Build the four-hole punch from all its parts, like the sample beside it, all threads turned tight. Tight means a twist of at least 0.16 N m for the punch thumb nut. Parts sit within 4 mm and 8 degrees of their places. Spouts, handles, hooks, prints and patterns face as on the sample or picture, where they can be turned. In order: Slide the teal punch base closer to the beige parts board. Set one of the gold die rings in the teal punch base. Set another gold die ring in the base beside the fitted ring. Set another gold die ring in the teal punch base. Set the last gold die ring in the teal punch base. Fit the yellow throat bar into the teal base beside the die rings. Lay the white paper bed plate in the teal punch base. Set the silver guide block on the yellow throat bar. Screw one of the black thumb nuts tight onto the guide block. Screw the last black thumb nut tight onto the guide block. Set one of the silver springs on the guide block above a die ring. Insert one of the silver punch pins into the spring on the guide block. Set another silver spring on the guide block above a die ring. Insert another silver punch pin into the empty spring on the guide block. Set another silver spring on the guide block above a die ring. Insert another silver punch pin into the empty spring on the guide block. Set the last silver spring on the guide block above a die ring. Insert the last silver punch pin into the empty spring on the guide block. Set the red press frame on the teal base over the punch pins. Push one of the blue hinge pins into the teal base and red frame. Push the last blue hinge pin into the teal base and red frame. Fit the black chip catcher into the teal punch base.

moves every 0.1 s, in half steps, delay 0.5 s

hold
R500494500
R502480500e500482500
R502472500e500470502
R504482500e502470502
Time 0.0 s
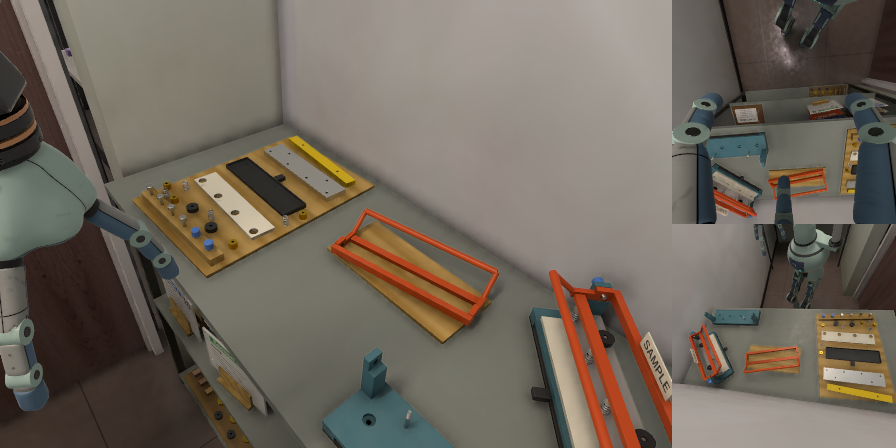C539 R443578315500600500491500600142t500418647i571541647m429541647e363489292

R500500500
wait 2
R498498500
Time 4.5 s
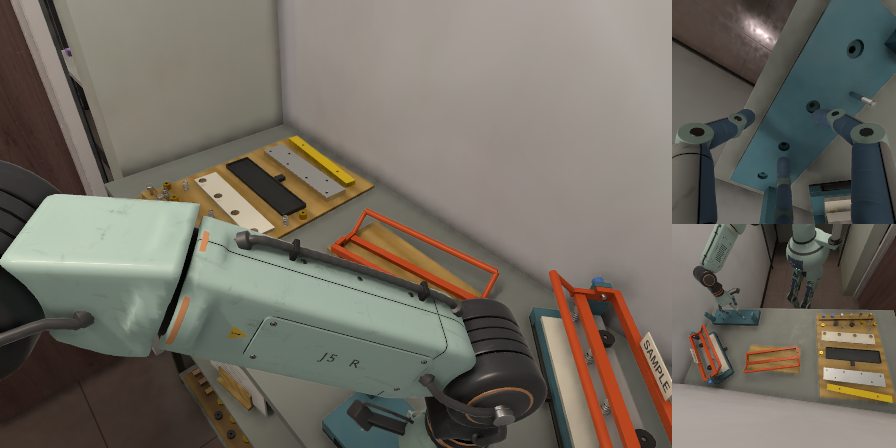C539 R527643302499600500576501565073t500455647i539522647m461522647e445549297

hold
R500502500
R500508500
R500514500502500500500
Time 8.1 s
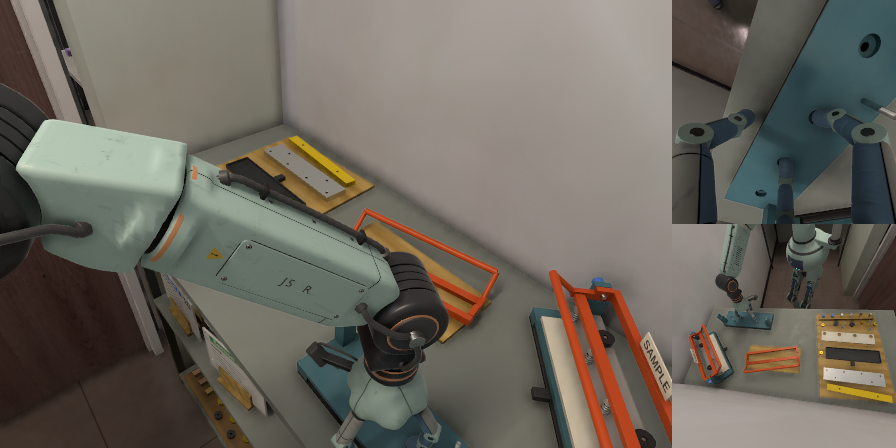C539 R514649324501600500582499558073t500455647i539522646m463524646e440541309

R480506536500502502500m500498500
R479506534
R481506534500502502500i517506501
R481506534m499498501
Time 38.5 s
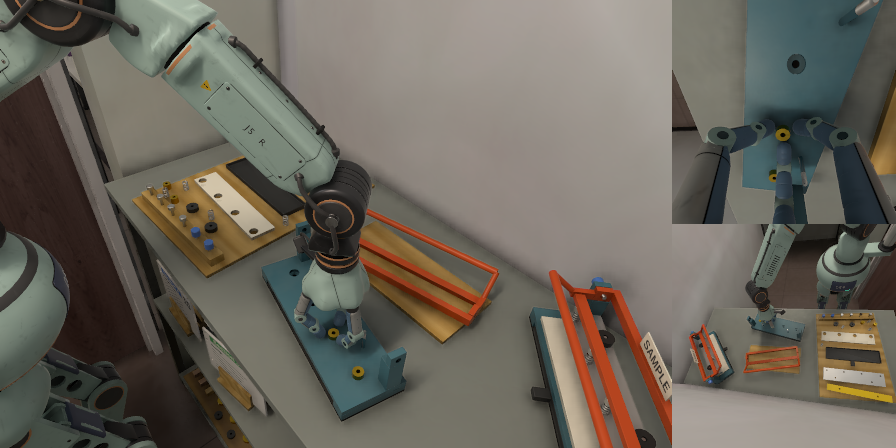C539 R500647362499600500599501511025t500479646i518510646m483510646e434528375

R453462553500496500500
R440470566
R433482575500496502500
R429490577500494502500
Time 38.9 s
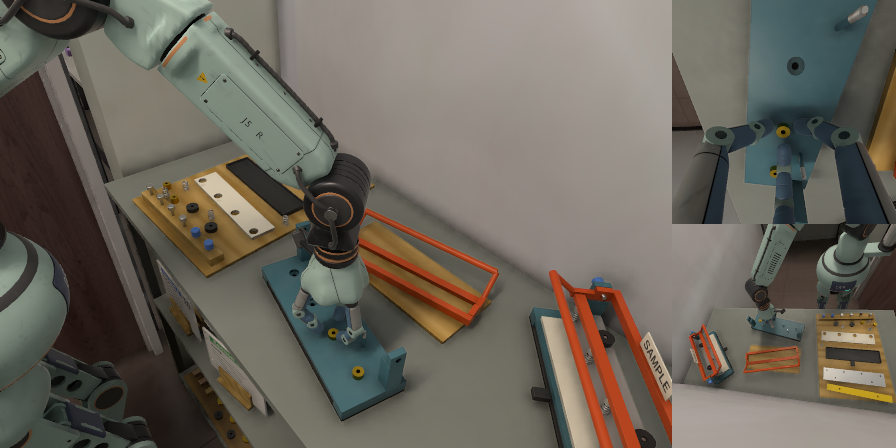C539 R499644363499600500599501511028t500478646i519511646m481511646e433525375

R430496579
R430498579500496500500
R428498582500494500500
R426500582
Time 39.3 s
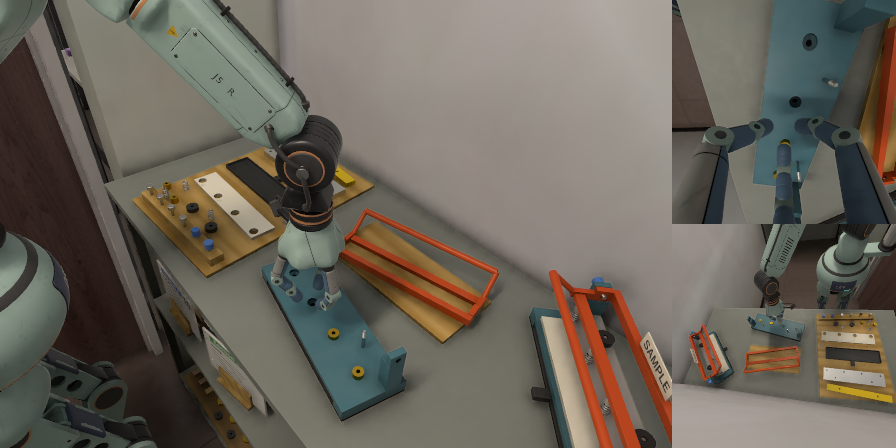C539 R489636374500600500599500513029t500477646i520511646m481511646e424514382

R428500582502496502500
R430500581502494502500
R430500579
R428500580500496502500
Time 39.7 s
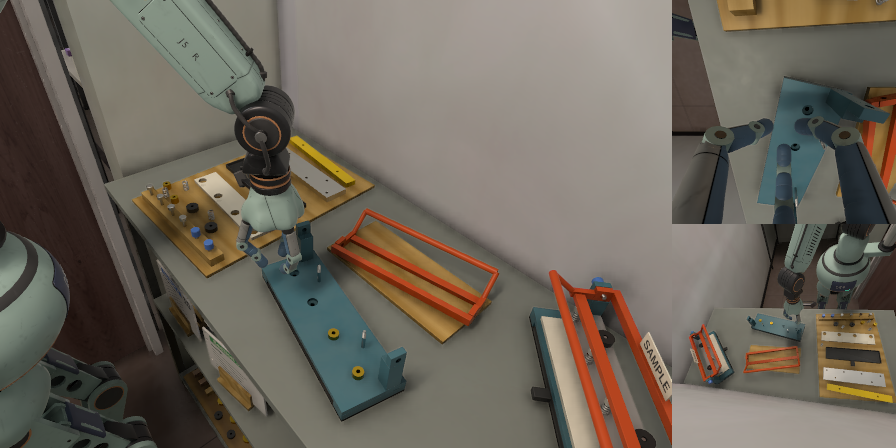C539 R474634391500600500599500517029t500477646i520511646m481511646e415506390

R426500582502494502500
R428500580502496500500
R428500580500496500500
R430502579500494502500
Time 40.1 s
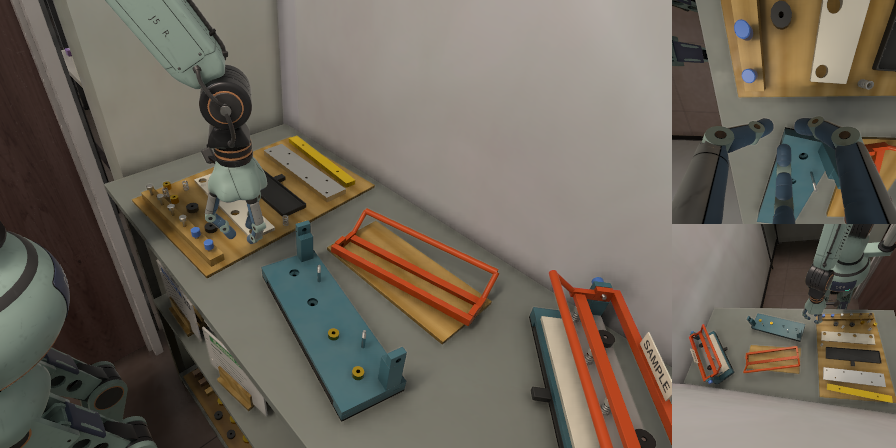C539 R457634409500600500598500521029t500477646i520511646m481511646e406501399

R428504584
R426504582502496502500
R428506580502494502500
R430506579
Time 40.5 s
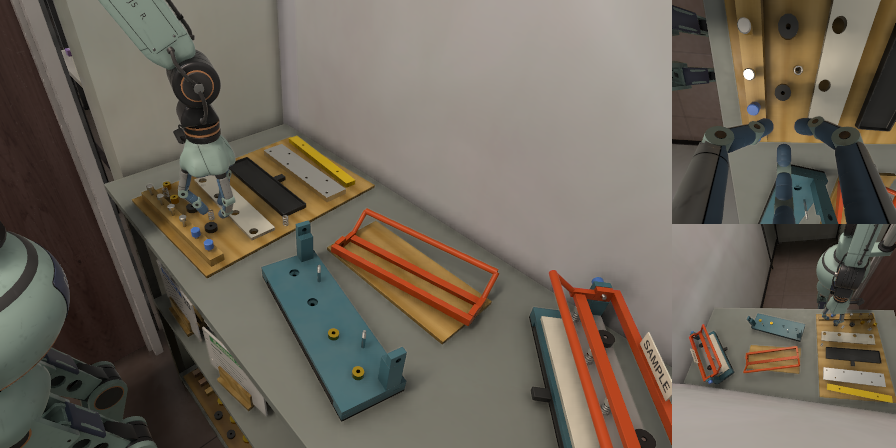C539 R441634427500600500597500524029t500477646i520511646m481511646e398498406

R430506581502496500500
R433506575502496500500
R448506560502496502500
R462504544
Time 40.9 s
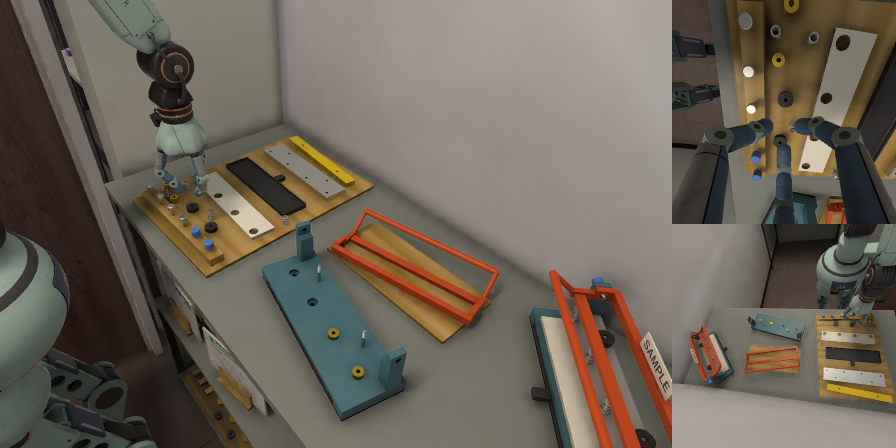C539 R425635445500600500596500527029t500477646i520511646m481511646e391497414

R477504526
R489502513
R498500504500498500500
hold
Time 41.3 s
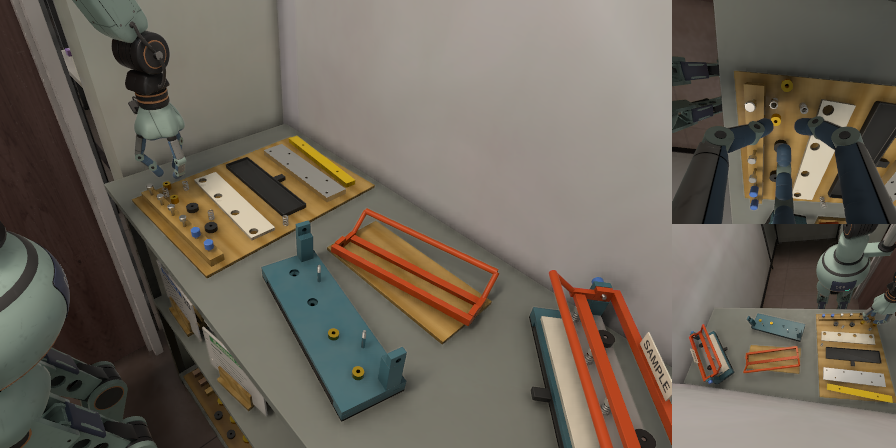C539 R410636462500600500595500531029t500477646i520511646m481511646e385499423

R500500500500500500500
hold
hold
R500504500
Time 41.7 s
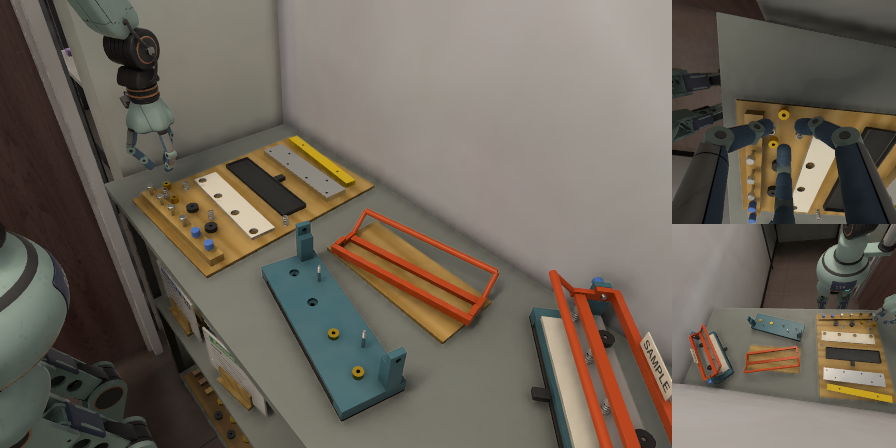C539 R404637469500600500595500532029t500477646i520511646m481511646e383500426

R500512500
R500524500
R500536498
R500538498
R500532500
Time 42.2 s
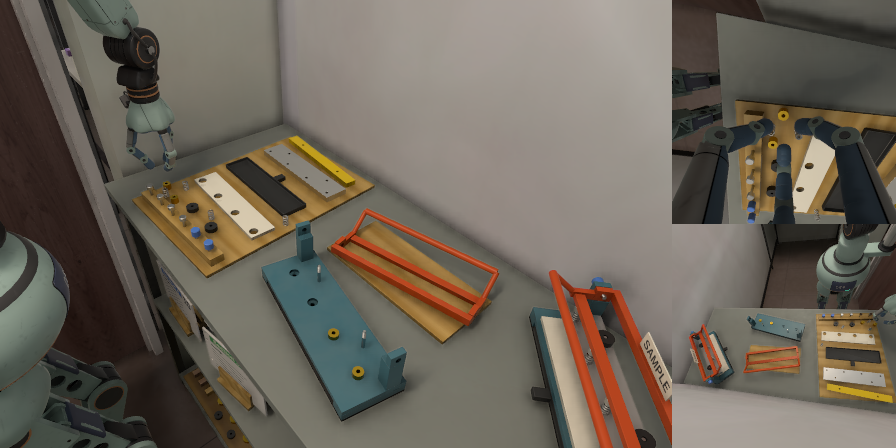C539 R404637469500600500595500532029t500477646i520511646m481511646e383500426

R500518500
R500510500
hold
hold
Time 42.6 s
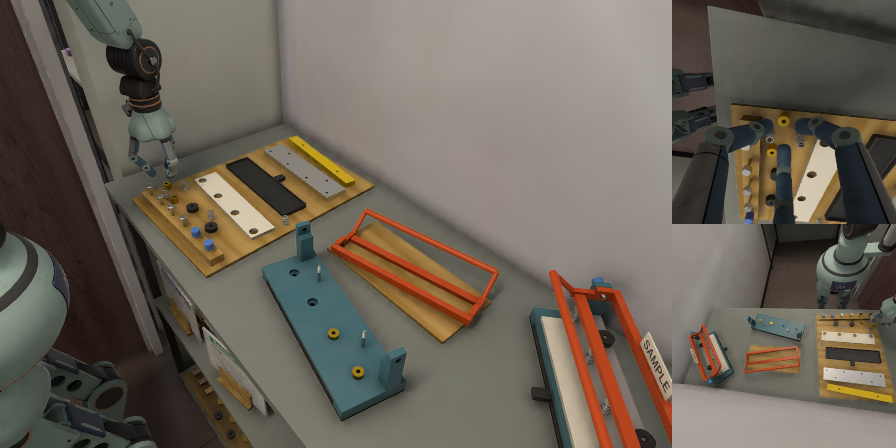C539 R404643468500600500595500532029t500477646i520511646m481511646e385503430

hold
hold
hold
R500502500
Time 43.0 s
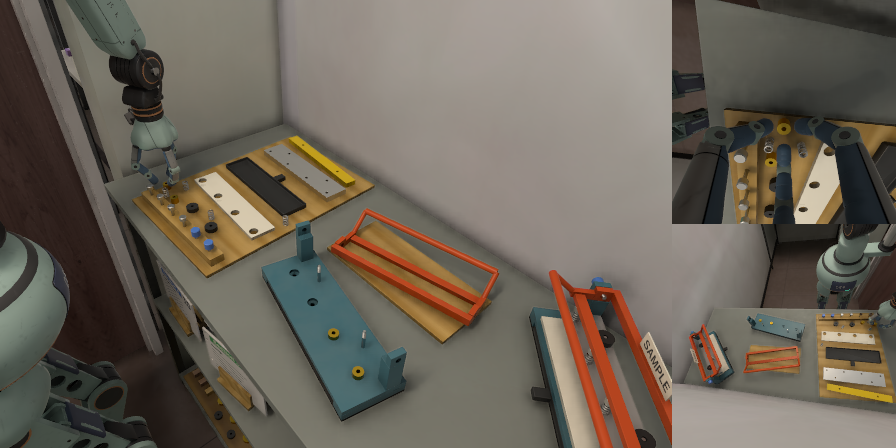C539 R404647468500600500595500532029t500477646i520511646m481511646e387506433

R500506500
R500512500498500500500
R500514500
R500512500
R500508500
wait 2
Rt500505500i496498500m503498500
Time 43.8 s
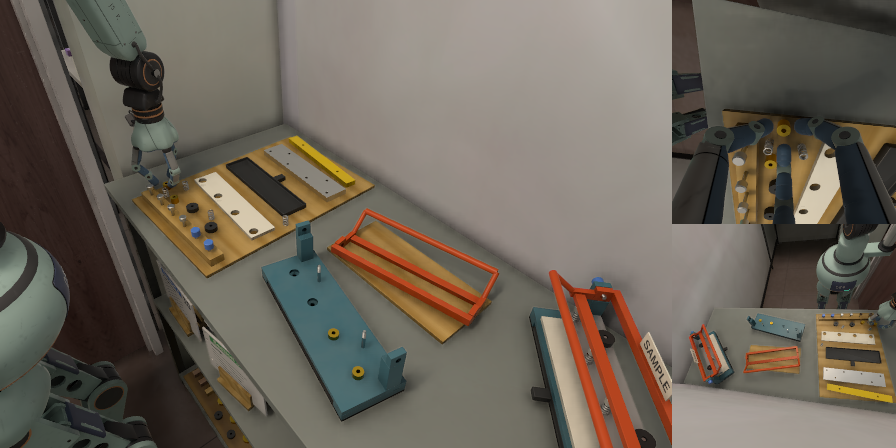C539 R404648468500600500595500532029t500477646i520511646m481511646e387507434

hold
Rm503498500
Rt500505500i496498500m504498500
Rt500505500i496498500
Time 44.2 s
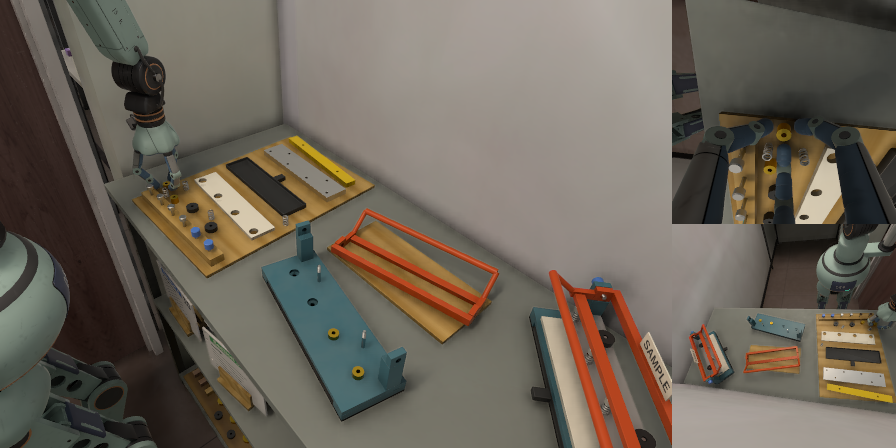C539 R404650468500600499595500532029t500477646i520511646m481511646e388508435

Ri496498500m504498500
Rt500505500i496498500m504498500
Rt500501500i499499500m501500500
Rt500504498i495497497m505497497
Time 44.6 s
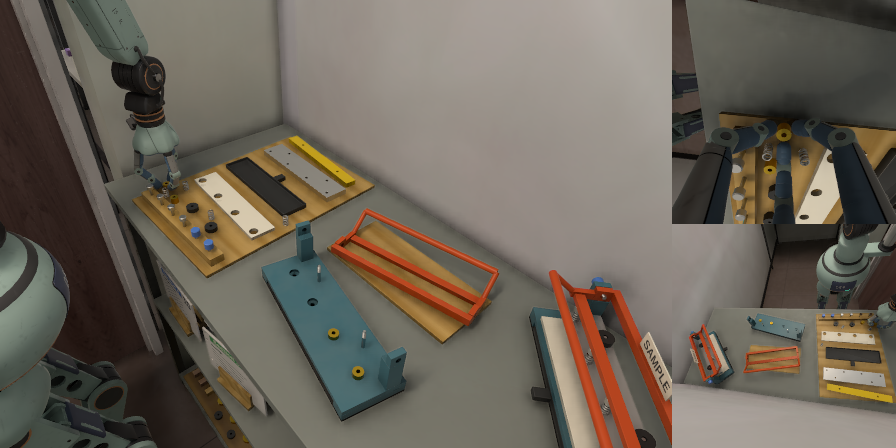C539 R404650468500600499595500532021t500482646i516509646m484509646e388508435

Rt500507496i490494494m509494494
Rt500510495i487492493m512493493
Rt500509495i488493493m511494494
hold
hold
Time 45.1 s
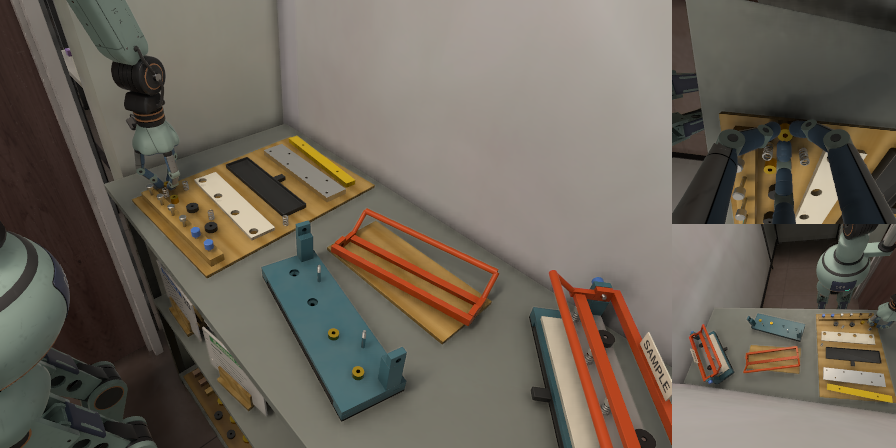C539 R404650468500600499595500532014t500487647i514508647m486508647e388508435

R500498500
R500494500
R500486498
R502478498500502500500
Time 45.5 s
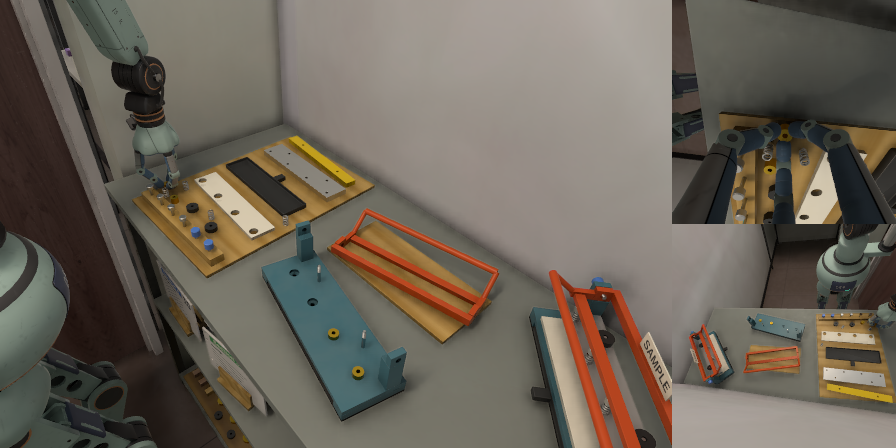C539 R404650468500600499595500532011t500488646i513507646m487507646e388508435

R507462493
R515448484500504500500
R525436473500506500500
R536434462500508500500
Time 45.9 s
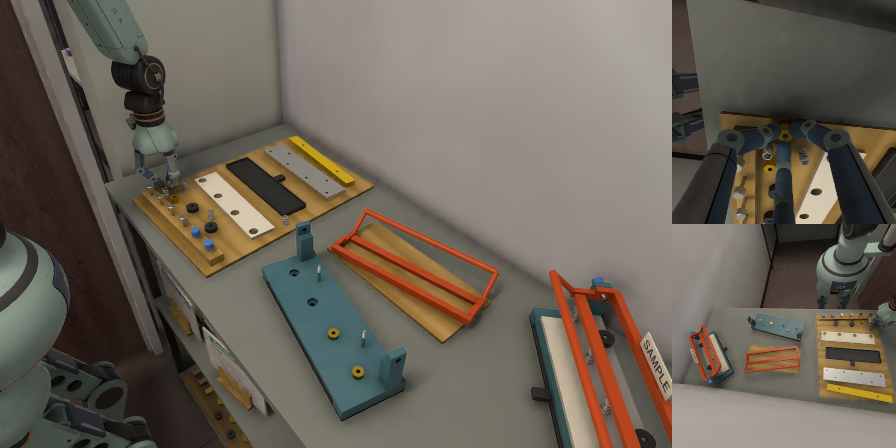C539 R404649468500600499595500532011t500488646i512507646m487507646e388508435

R548440453500510500500
R553454444498512502500
R562470435498512502500
R567486431498510500500
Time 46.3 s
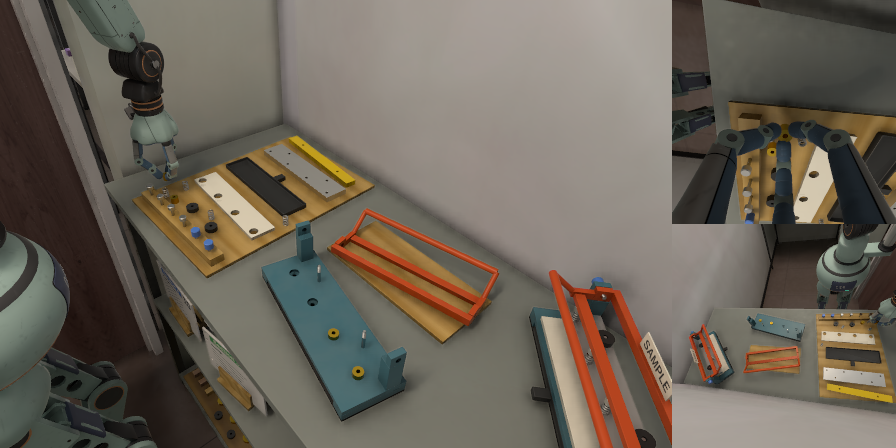C539 R405641467500600500595500530011t500488646i512507646m487507646e385502429

R571496428498510498500
R573498424500510498500
R573500424500512500500
R571500427498512500500t500508496i489492493m511496495
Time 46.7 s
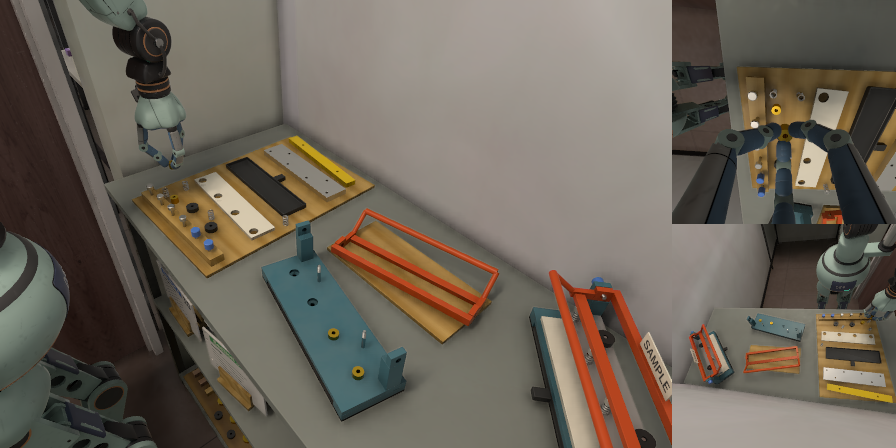C539 R415629457499600500597501523011t500488646i512507646m487507646e384495416

R573500424498510500500
R573500426498510498500
R573502424498510498500
R573502424498510498500
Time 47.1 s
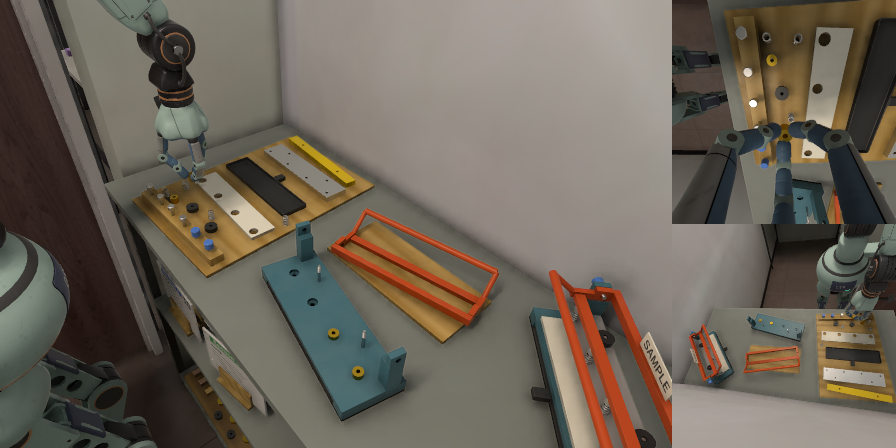C539 R430627441499600500599501515011t500488646i512507646m487507646e389494408

R571504427498512500500
R571506427500512500500
R571512427500510498500i487493493m509494495
R569518427498510498500
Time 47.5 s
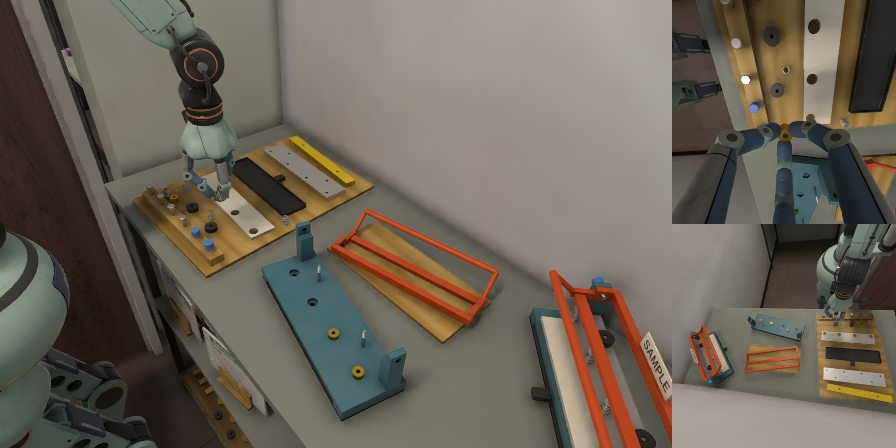C539 R446626424498600500600502507011t500488646i513507646m488508646e396496403

R569524429498512500500
R567528431498512500500
R567530431498510498500
R562526437500508498500
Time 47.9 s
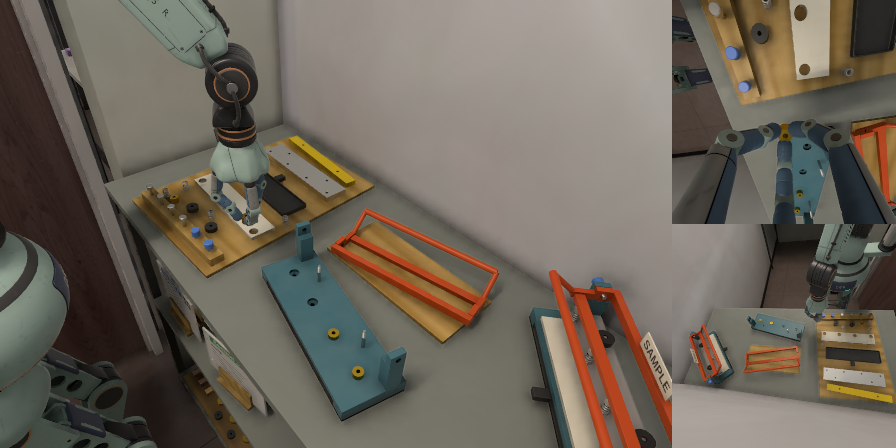C539 R462627408498600500600502498011t500488646i513507646m488508646e405500397

R551522447500508498500
R536516462500506498500
R522510478498504500500
R509504491
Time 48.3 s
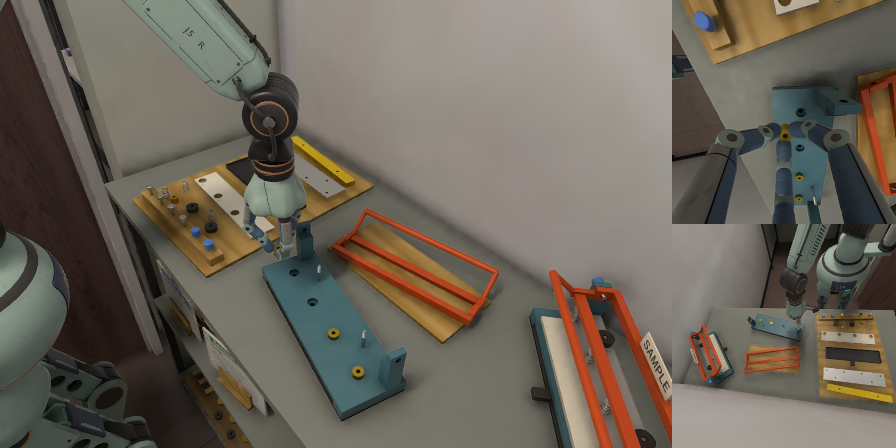C539 R477633392497600500599503490011t500488646i513507646m488507646e417508390

R504502498500500498500
hold
hold
hold
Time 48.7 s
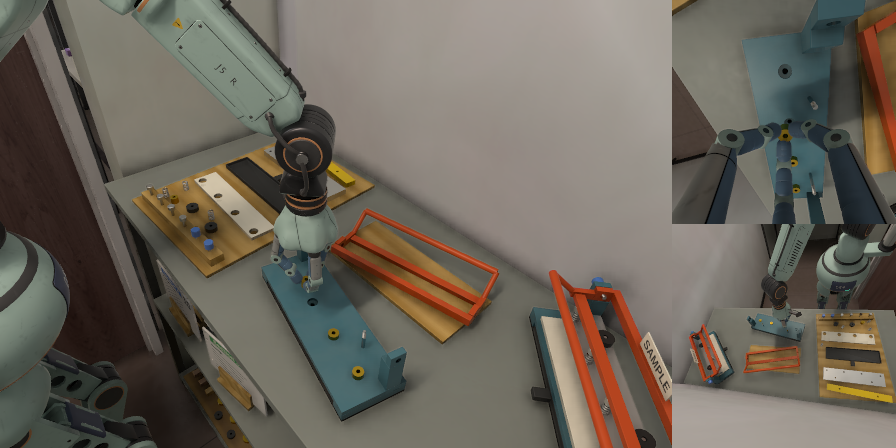C539 R489637380498600500599502484011t500488646i513507646m488507646e425516385

hold
R500506500
R500516500502500498500
R500528500504500498500
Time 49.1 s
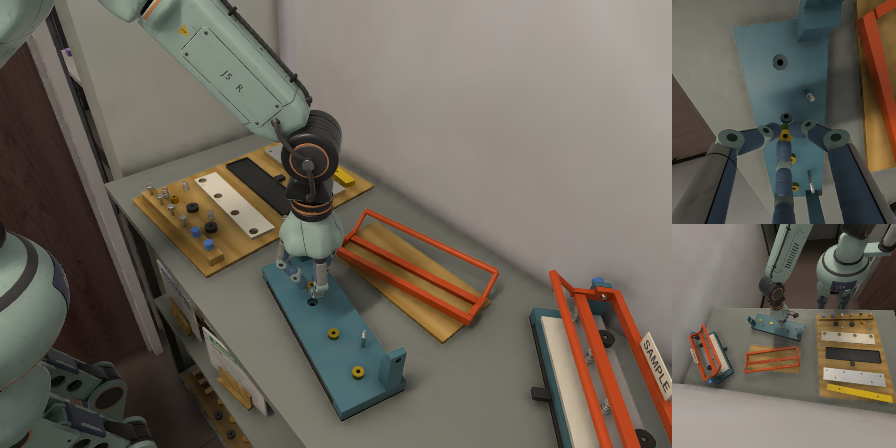C539 R490638379498600500599502483011t500488646i513507646m488507646e426517384

R500534500506500497500
R500530500
R502518500
R500510500m510496495
R500506500
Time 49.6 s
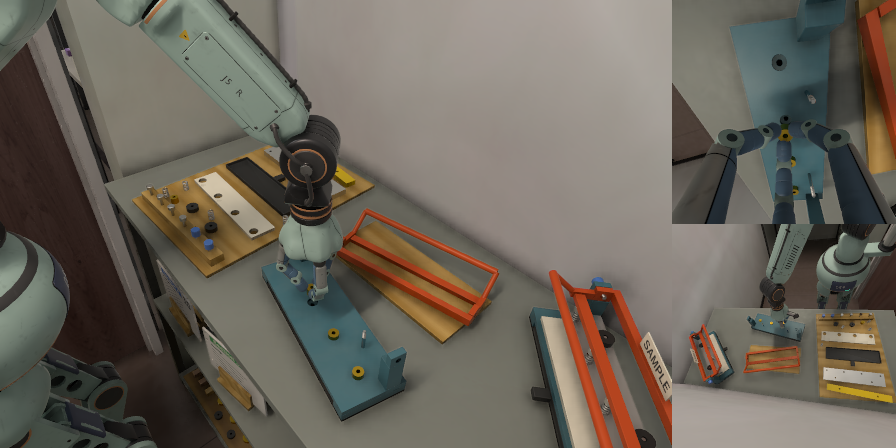C539 R490641379499600501599501483011t500488646i513507646m488507646e427517384

hold
hold
hold
Rt500504498i493496497m505498498
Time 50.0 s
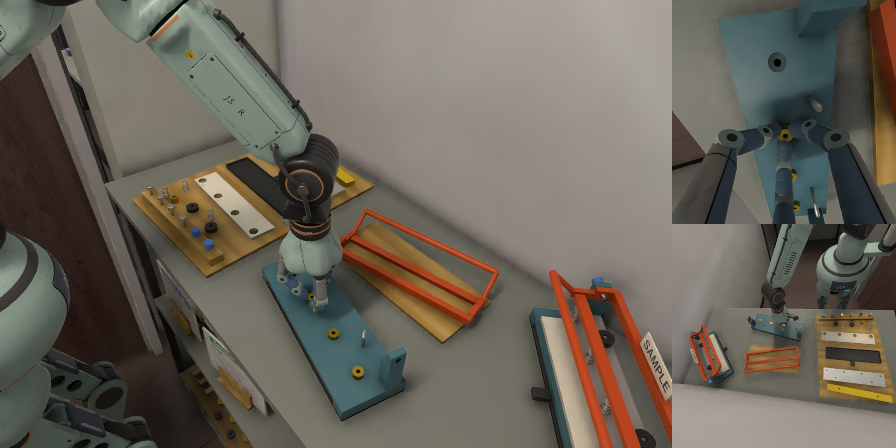C539 R490646379500600503599501483011t500488646i513507646m488507646e429520383

Rt500501500i499500500m501500500
Rt500498500i502501500m498501500
Rt500496500i503502500m497502500
Rt500496499i503502499m497502499
Rt500497500
Rt500497500m498501500
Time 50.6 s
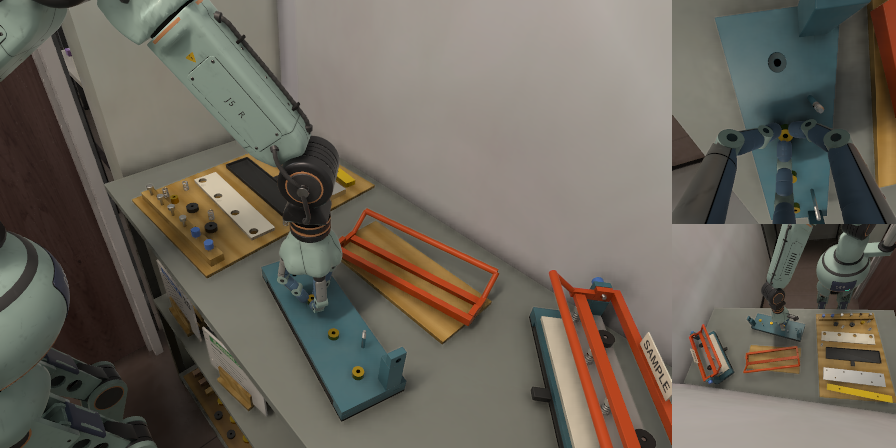C539 R490647379500600503599501483012t500488646i513507646m488508646e430521383

Rt500497501m498500501
Ri501500501
Rm499500501
Rt500499500
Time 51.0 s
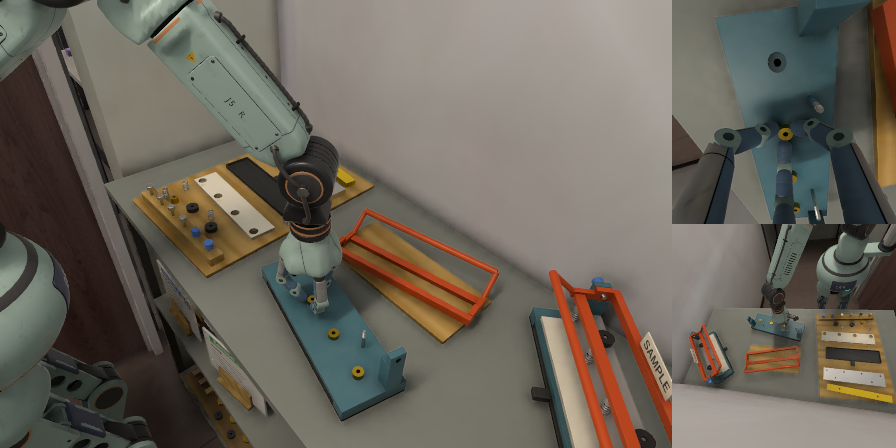C539 R490647379500600503599501483018t500484646i516509646m485509646e430521383

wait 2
R500498502
R500494500i498499500m501500500
R496484500t500503499i495497498m505497498
R492472499t500500501i499500500m501500500
R480454500t500503499i496498498m504498498
R466442503t500500501i501501501m499501501
R451444513500502502500
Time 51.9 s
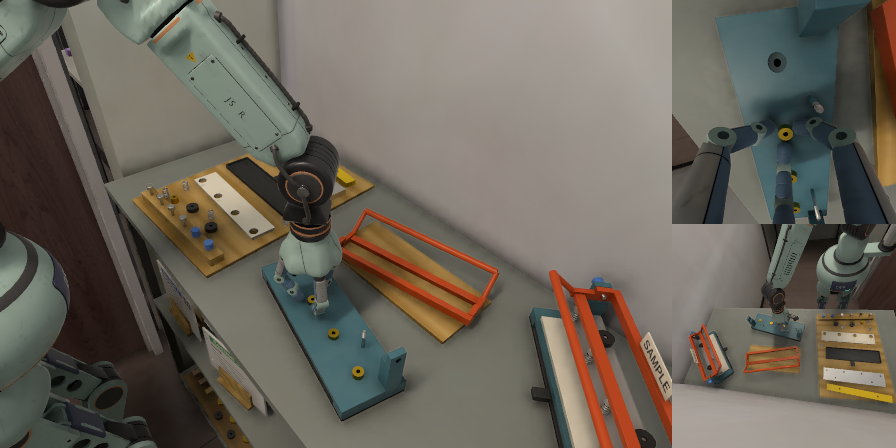C539 R490646379500600503599501483024t500480646i518510647m482510647e430521383

R439454528i502501501
R430470547
R426484562498502502500
R421494572498502504500
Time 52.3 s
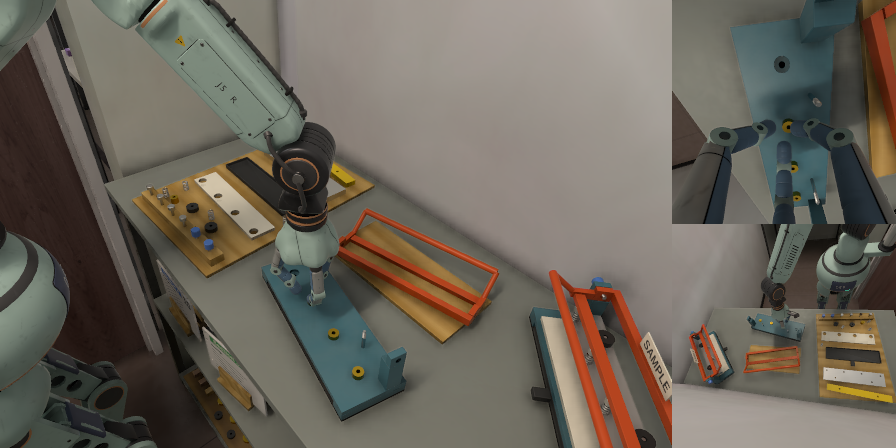C539 R488640379500600503599501483020t500481647i515509646m485509646e426516383

R419498578
R421500578500502504500
R423500576
R421500578
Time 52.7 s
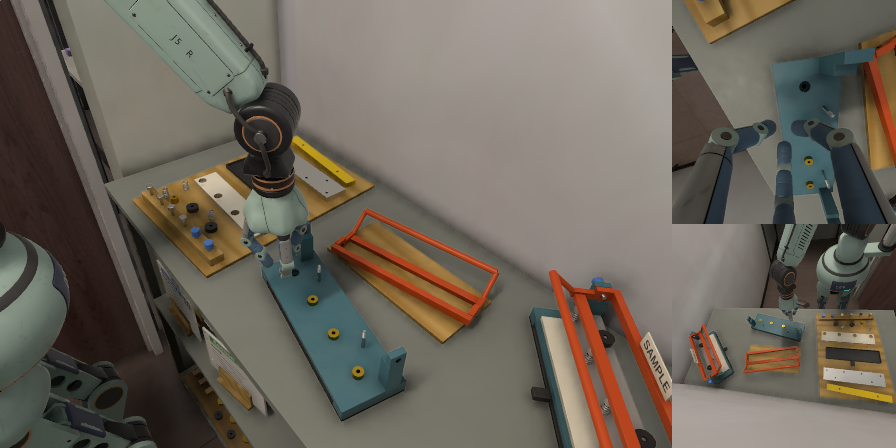C539 R475630385500600503598501482021t500481647i516509647m484509647e414505387

R421500578500502502500
R423500576500502504500
R423500576
R423502578
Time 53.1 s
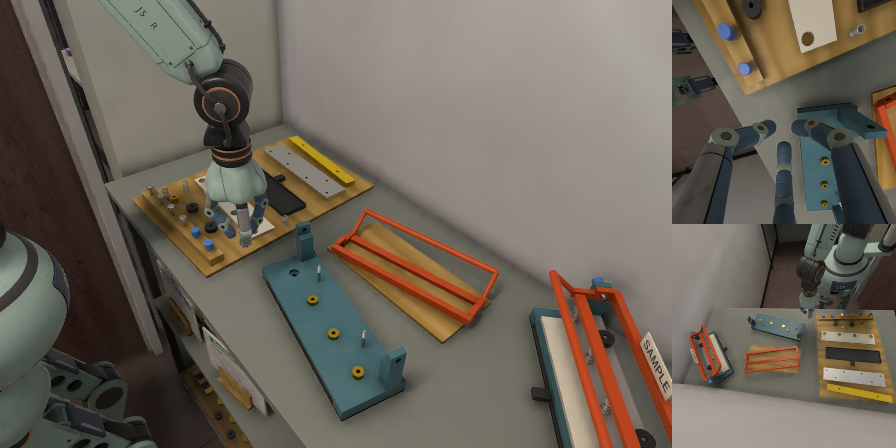C539 R458629401498600501598502481021t500481647i516509647m484509647e404499394

R424504580500502502500
R430512579500502504500
R436524581500502504500
R448538578
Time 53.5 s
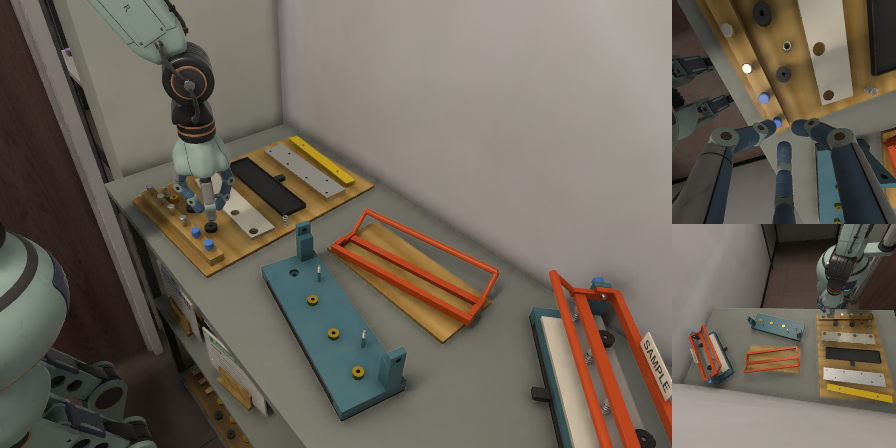C539 R440629419497600501598503480021t500481647i516509647m484509647e395495401

R459546574502502504500
R470546563
R481538548
R489528529
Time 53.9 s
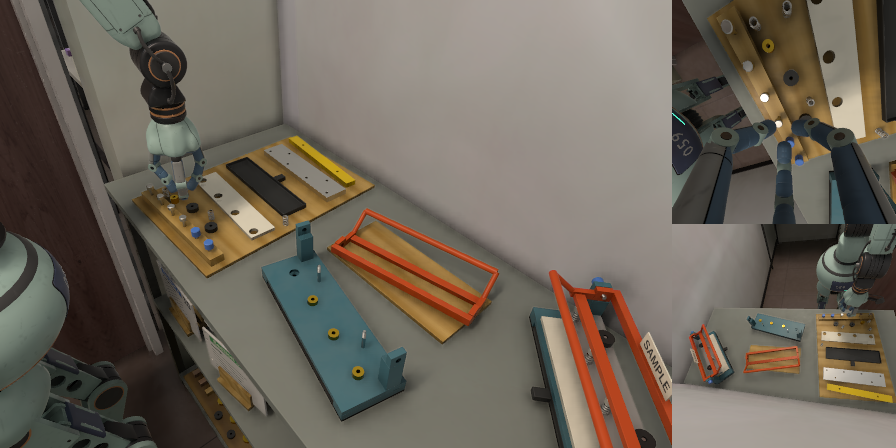C539 R424630436496600500598504479021t500481647i516509647m484509647e388494407

R494520517
R497518506
R498518502500500500500
R500516500
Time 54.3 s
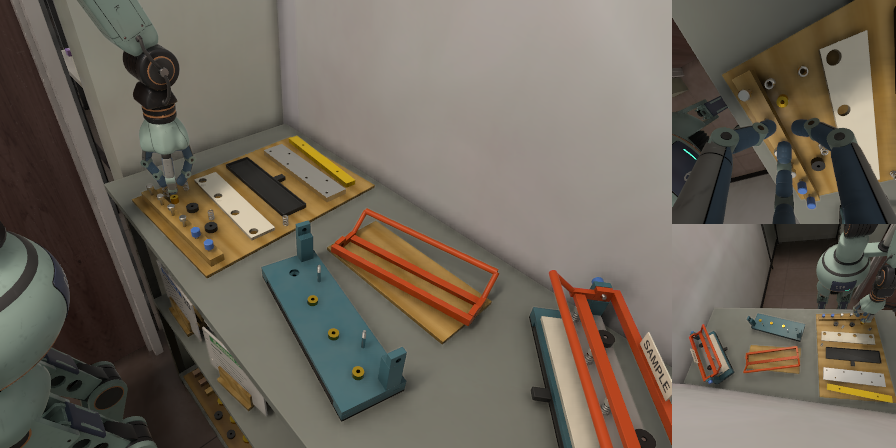C539 R414639451494600500597506478021t500481647i516509647m484509647e390500419

R500510500
hold
hold
hold
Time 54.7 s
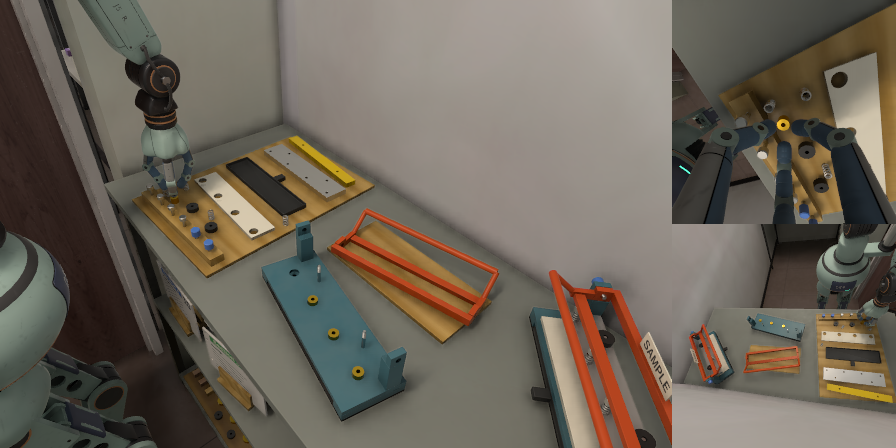C539 R412644455494600501597506478021t500481647i516509647m484509647e392503424

hold
hold
R500502500
R500506500
R500510498
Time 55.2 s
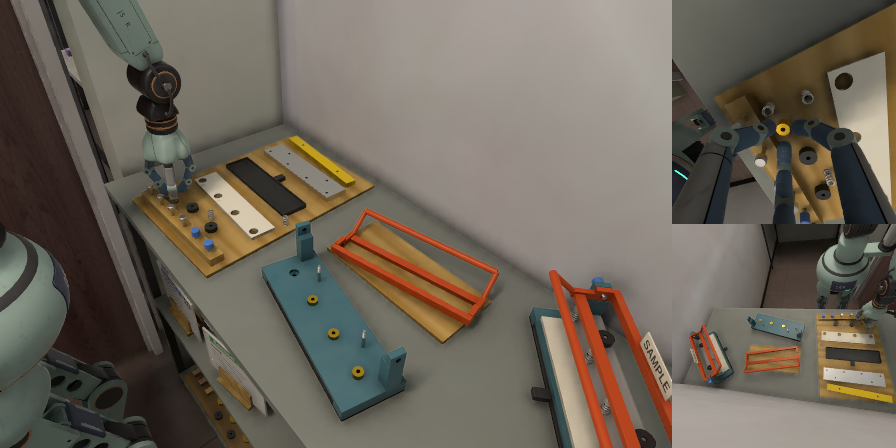C539 R412647455494600501597506478021t500481647i516509647m484509647e393505426

R498512498
R498512498500500502500
R500510500
R500506500
R500504500
hold
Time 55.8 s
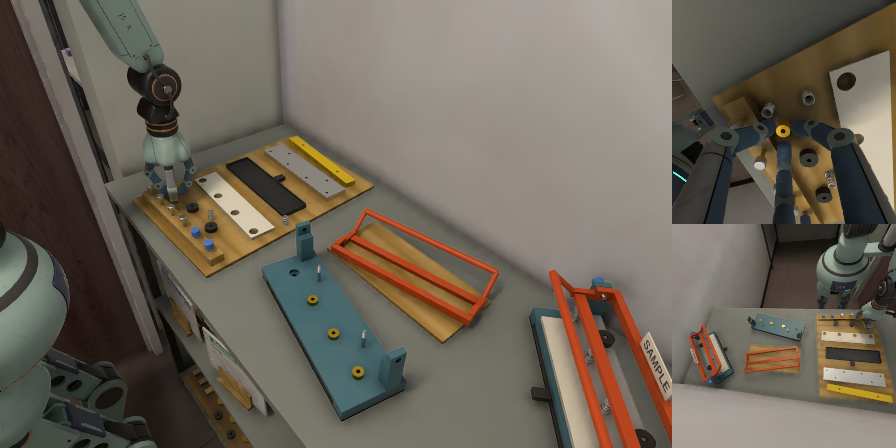C539 R412648455494600501597506478021t500481647i516509647m484509647e394505427

R500502500
Rt500506500i495497500m504497500
hold
Rt500506500m504497500
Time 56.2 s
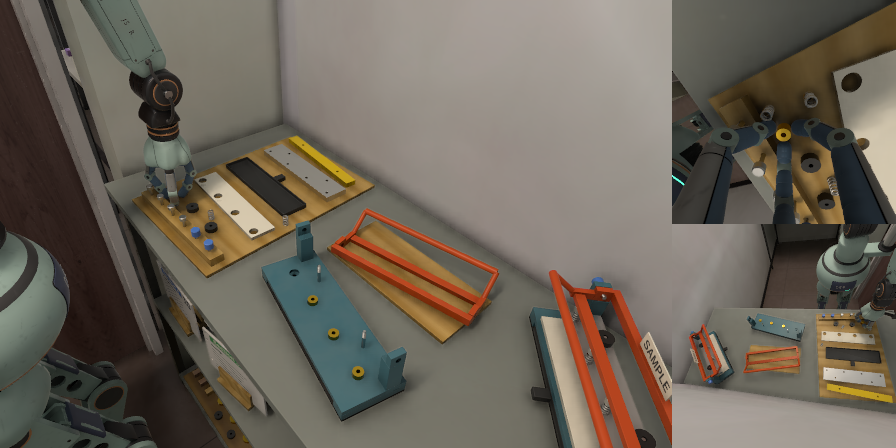C539 R412650455493600501597507478021t500481647i516509647m484509647e395507428

Rt500502499i498499499m501499499
Rt500505497i494497497m506497497
Rt500509495i489494494m510494494
Rt500511494i487492492m513492492
Rt500510495
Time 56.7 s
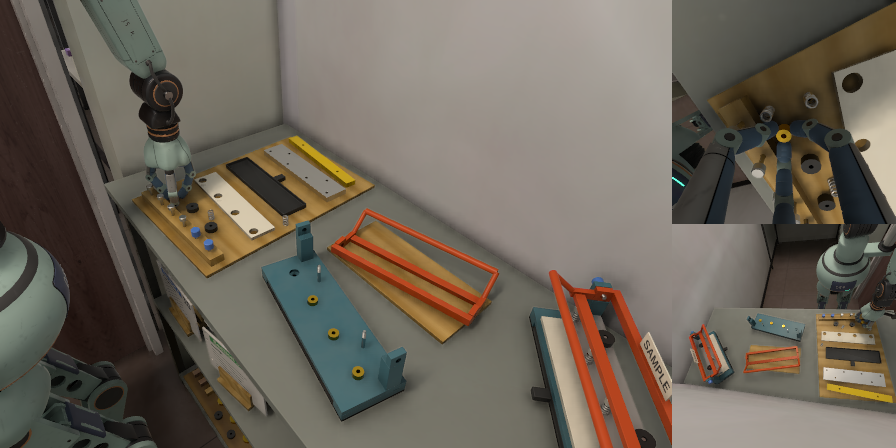C539 R412650455493600501597507478015t500485647i514508647m486508647e395507428

Ri488493493
Rt500509496
hold
hold
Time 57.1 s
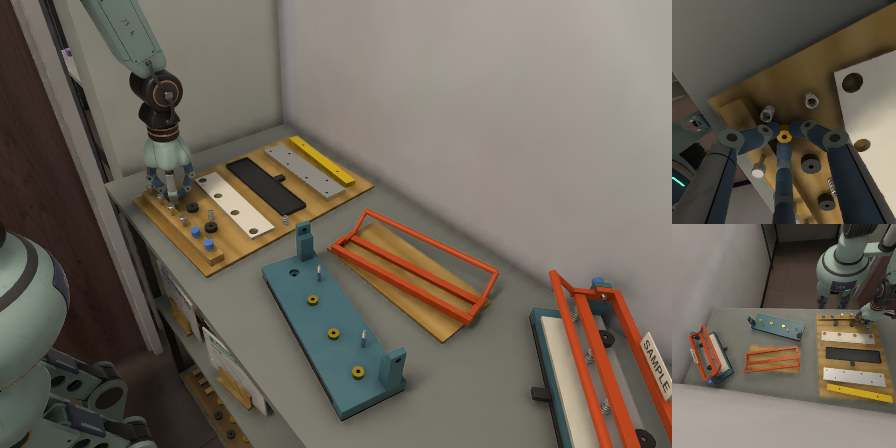C539 R412650455493600501597507478012t500487647i512507647m487508647e395507428

R500498500
R500494500
R500488498
R502480496
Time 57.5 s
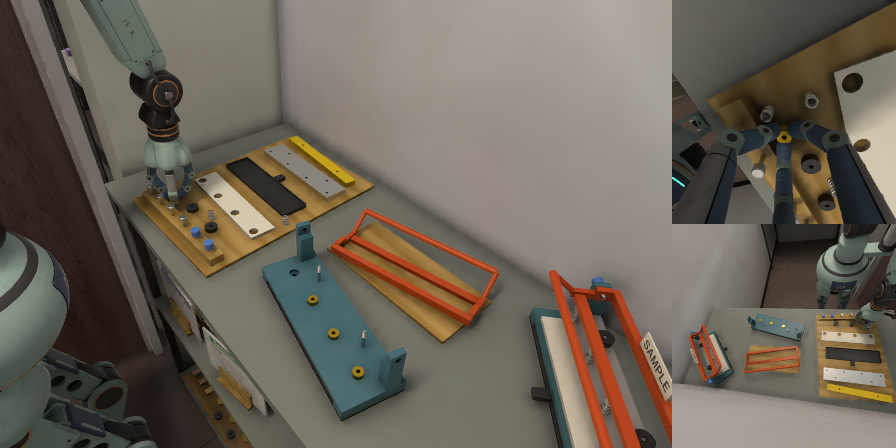C539 R412650455493600501597507478011t500487646i512507646m487507646e395507428

R507464489500494498500
R512452479500488498500
R518442462500482500500
R527436449500474500500
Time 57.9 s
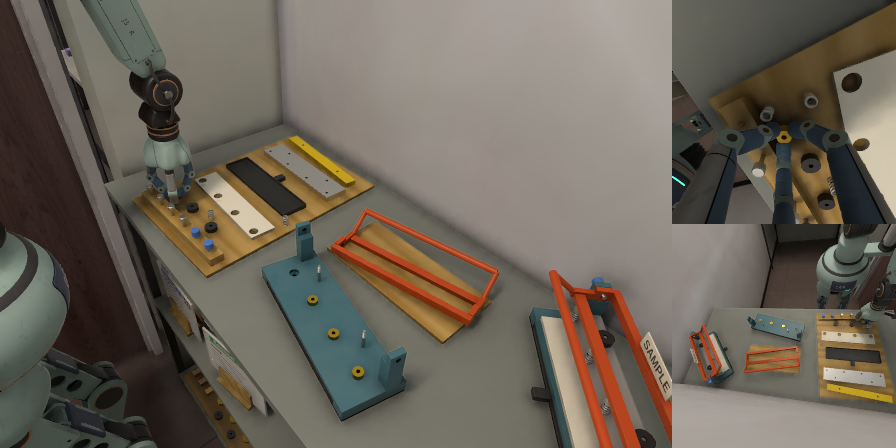C539 R412650455493600501597507478011t500487646i512506646m487507646e395507428

R536440438500468498500
R548450433500466498500
R561468431500466498500
R571482430500464498500
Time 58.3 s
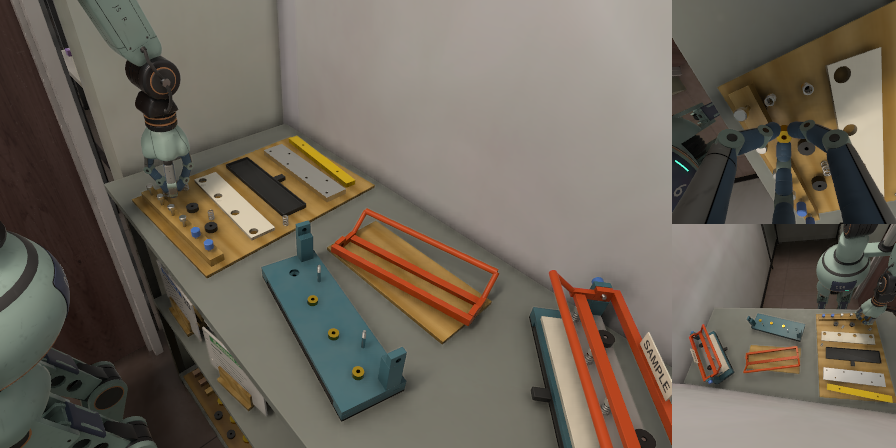C539 R413642453494600500598506482011t500487646i512506646m487507646e392502422

R577494430498464498500
R583498429498464496500
R585502429498464496500i488495494m513493493
R585502429498464498500
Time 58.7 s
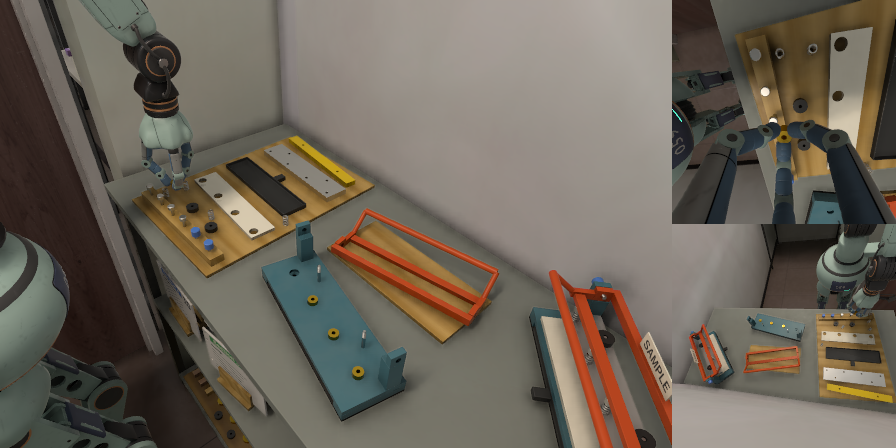C539 R421630440494600500600506504011t500487646i512506646m487507646e388494409

R584504431498464498500
R586508433500464498500
R586518439500464498500
R589528447498464496500
